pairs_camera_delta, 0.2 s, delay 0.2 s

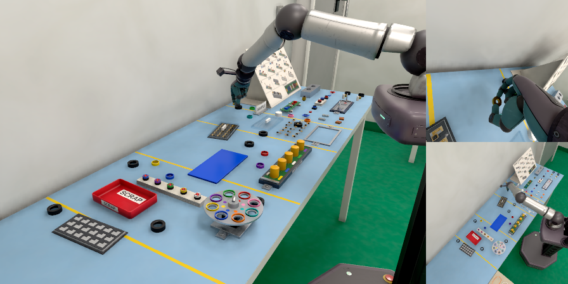R 99 -160 1491, 0 91 41, -16 -40 90, 9, tips 18 30 107, 18 63 108, 6 45 63, -10 41 57, -22 41 52. Base. Camera 517, 0 -91 -41

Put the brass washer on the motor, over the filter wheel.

position x=-6 y=-25 z=-115 rotation rx=+0.1 ry=-8.2 rz=-3.6 grip=-9 thumb thumb_x=+1 thumb_y=+7 thumb_z=-4 index index_x=+2 index_y=-9 index_z=-5 middle middle_x=+0 middle_y=+0 middle_z=+0 ring ring_x=+0 ring_y=+1 ring_z=-1 little little_x=+0 little_y=+0 little_z=+0
